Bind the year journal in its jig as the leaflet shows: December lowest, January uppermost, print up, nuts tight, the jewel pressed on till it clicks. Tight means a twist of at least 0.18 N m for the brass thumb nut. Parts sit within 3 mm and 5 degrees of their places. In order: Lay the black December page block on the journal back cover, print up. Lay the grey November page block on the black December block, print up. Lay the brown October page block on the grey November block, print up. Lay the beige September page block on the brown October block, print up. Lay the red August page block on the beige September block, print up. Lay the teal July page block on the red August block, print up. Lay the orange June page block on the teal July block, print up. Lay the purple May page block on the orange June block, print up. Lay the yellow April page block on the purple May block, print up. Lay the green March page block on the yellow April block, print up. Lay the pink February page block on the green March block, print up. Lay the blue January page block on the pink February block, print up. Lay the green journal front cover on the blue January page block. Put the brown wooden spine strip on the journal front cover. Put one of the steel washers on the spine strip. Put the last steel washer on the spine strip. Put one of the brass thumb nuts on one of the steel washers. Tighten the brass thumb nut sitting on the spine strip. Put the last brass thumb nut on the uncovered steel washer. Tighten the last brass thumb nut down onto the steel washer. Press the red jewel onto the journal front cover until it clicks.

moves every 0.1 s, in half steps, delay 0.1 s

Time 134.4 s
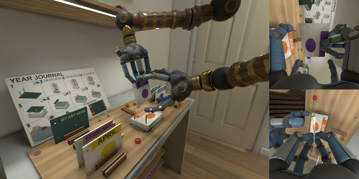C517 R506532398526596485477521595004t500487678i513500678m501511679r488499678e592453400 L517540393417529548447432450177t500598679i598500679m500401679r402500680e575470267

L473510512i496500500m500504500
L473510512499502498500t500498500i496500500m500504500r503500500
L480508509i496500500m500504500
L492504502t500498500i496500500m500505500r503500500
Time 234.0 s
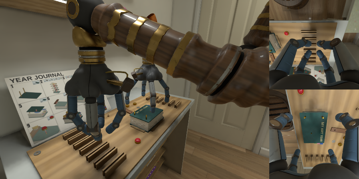C517 R515555398499600499488501599179t500400679i599500679m501599679r400500679e618504390 L474548329499600500511500401033t500527679i526500679m500474679r474500679e563508284

L503500501
Re493506504 Le495508507
hold
hold
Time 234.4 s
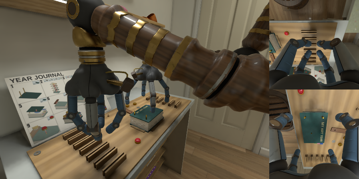C517 R515556398500600499488501599179t500400679i599500679m501599679r400500679e617506390 L474548329500600500511500401033t500527679i526500679m500474679r474500679e562511285

hold
hold
R498500505500492500500t500502500i499500500m499497500r502500500
R490500512500484500500t500508500i493500500m499492500r508500500
R485498519500476500500t500512500i489500500m500487500r512500500
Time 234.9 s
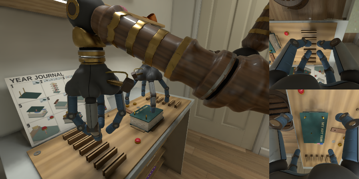C517 R515556399500600499486501599178t500401679i599500679m500598679r401500679e617507391 L474548329500600500511500401033t500527679i526500679m500474679r474500679e562511285

R479496525500468500500i489500500m500487500r512500500
R475496529500462500500t500506500i489500500m500487500r512500500
R472496533500458500500t500504500i489500500m500487500r512500500
R471498536501454502500t500505500i489500500m500487500r512500500
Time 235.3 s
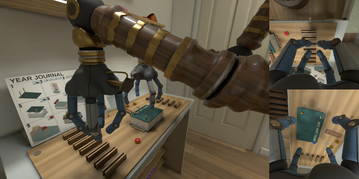C517 R510555404501600499463501593151t500413679i586500679m500583679r415500679e612504395 L474548329500600500511500401033t500527679i526500679m500474679r474500679e562511285

R471498536501454502500t500507500i489500500m500487500r512500500
R471498536500456500500t500509500i488500500m500488500r512500500
R471498536500456500500t500509500i488500500m500488500r512500500
R471500534499454503500t500509500i488500500m500488500r512500500
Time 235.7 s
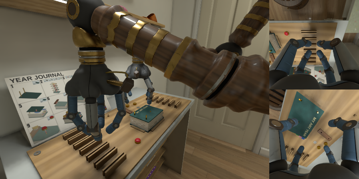C517 R503555412501600500433501575126t500421679i572500679m500567679r430500679e605500402 L474548329500600500511500401033t500527679i526500679m500474679r474500679e562511285

R471504534499454503500t500510500i488500500m500488500r512500500
R471506536500454500500t500511500i488500500m500488500r512500500
R471506536500456500500t500512500i487500500m500488500r512500500
R471506534501456502500t500512500i487500500m500488500r512500500e471470536
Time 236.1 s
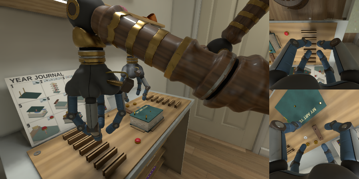C517 R496556419501600500411501546099t500434679i558500679m500553679r445500679e599495409 L474548329500600500511500401033t500527679i526500679m500474679r474500679e562511285

R474508532501458502500t500513500i487500500m500490500r512500500
R478508530499462503500t500513500i493500500m500495500r505500500
R481508524499468503500t500513500i494500500m500497500r505500500
R488506516501478502500t500502499i495500499m500496499r504500499
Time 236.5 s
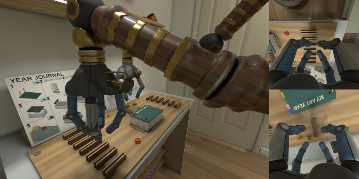C517 R489559427501600500401501516070t500451679i543500679m500540679r458500679e593489416 L474548329500600500511500401033t500527679i526500679m500474679r474500679e562511285

R492502511500488500500t500508497i483500495m500485495r516500495
R498500505500494500500t500505500i498500500m500499500r501500500
Rt500507498i493500497m500494497r507500497
Rt500498501i507500502m500507502r494500502
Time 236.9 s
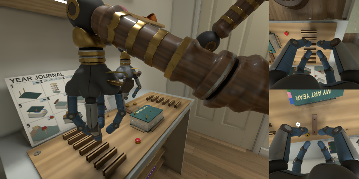C517 R487560429501600500400501504051t500460678i532500677m500532676r467500676e590487417 L474548329500600500511500401033t500527679i526500679m500474679r474500679e562511285

Rt500500501m500506502r495500502
hold
hold
R508518494
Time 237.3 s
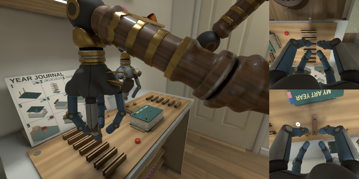C517 R487560429501600500400501504057t500461679i538500679m500538678r462500679e590487417 L474548329500600500511500401033t500527679i526500679m500474679r474500679e562511285

R514540484501498502500
R518556479
R520562478
R515556485498500501500
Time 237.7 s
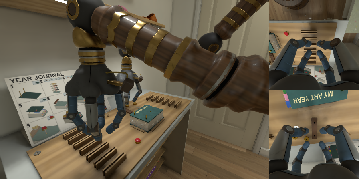C517 R489568427500600500400500503057t500462679i539500679m500539679r461500679e593489415 L474548329500600500511500401033t500527679i526500679m500474679r474500679e562511285

R508548494
R502536499
R502526499501500502500
R503516501
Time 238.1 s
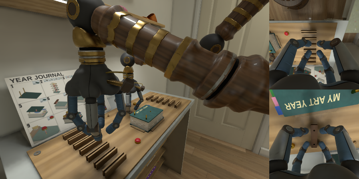C517 R491578425500600500400500503057t500462679i539500679m500539679r461500679e593490413 L474548329500600500511500401033t500527679i526500679m500474679r474500679e562511285

R504510500
hold
hold
Rt500502500i498500500m500498500r503500500
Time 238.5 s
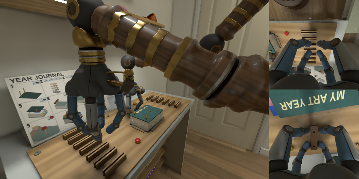C517 R490581425500600500400500503057t500462679i539500679m500539679r461500679e593490412 L474548329500600500511500401033t500527679i526500679m500474679r474500679e562511285

Rt500505500i495500500m500496500r505500500
Rm500496500
Rt500505500i495500500m500496500r505500500
Rt500505500i495500500m500495500r505500500
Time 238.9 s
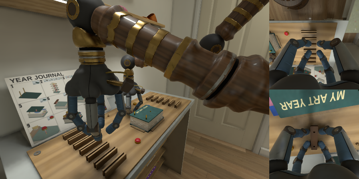C517 R490581425500600500400500503049t500466679i535500679m500535679r465500679e593491412 L474548329500600500511500401033t500527679i526500679m500474679r474500679e562511285

Rt500505500i495500500r505500500
Rt500505500i495500500m500495500r505500500
Rt500505500i495500500m500495500r506500500
Rt500499500i500500499m500495500r506500500
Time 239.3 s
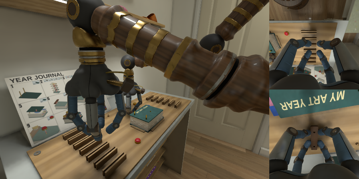C517 R490581425500600500400500503040t500471679i531500679m500531679r470500679e593491412 L474548329500600500511500401033t500527679i526500679m500474679r474500679e562511285

Rt500502499i496500498m500498499r503500498
Rt500506497i492499496m499494496r506501496
Ri492499497m499494496r506501496
Rr505501498
Rm499496499
Ri495498498
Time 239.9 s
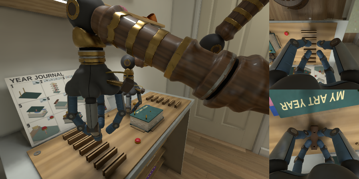C517 R490581425500600500400500503032t500475678i527501678m501527677r475499677e593491412 L474548329500600500511500401033t500527679i526500679m500474679r474500679e562511285

Rm498496499r503502499
Ri494499498m499495498r505501498
Rt500504498i493499497m499494497r506501497
R503494501t500505498i492499497m499493497r508501497
R503486501t500505498i491499496m499492496r508501496
R502478499r508502496
R502470499
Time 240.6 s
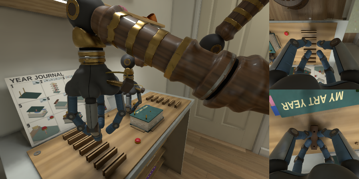C517 R490580425500600500400500503028t500477677i524502677m502525677r476497677e593491412 L474548329500600500511500401033t500527679i526500679m500474679r474500679e562511285

R503460501
R503448501
R502428499e500492516
R503410494
